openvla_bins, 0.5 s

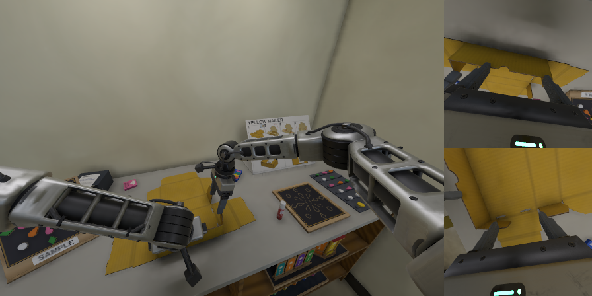R -21 197 555, -21 90 39, -31 -44 84, 85. L -119 263 430, -16 58 80, -94 15 -30, 110. Base. Camera 1289, 0 -89 -46

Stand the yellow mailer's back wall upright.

126 126 133 128 128 128 199 127 128 132 128 128 128 255 128 128 128
